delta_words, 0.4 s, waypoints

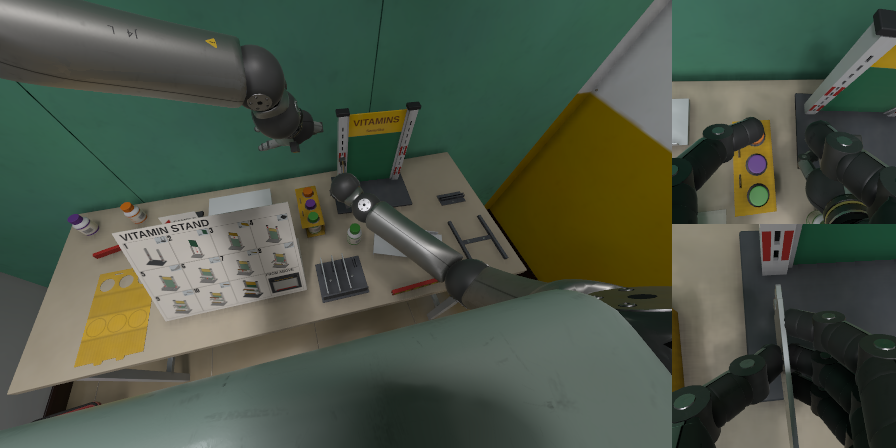R 31 686 574, 3 79 62, 99 -13 12, 0, tips 0 -7 143, 23 7 146, 0 6 146, -23 5 146. L -89 414 534, 3 70 71, 99 -12 8, 25, tips 0 22 145, 23 -102 129, 0 -20 147, -23 -102 129. Base. Camera 785, 0 84 54, 100 0 0

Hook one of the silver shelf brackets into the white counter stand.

R left 3 down 14 away 34 tipaway 1t500532477i500481490m500479489r500480489 L right 0 tipaway 0t500500500i500500500m500500500r500500500 B500500500
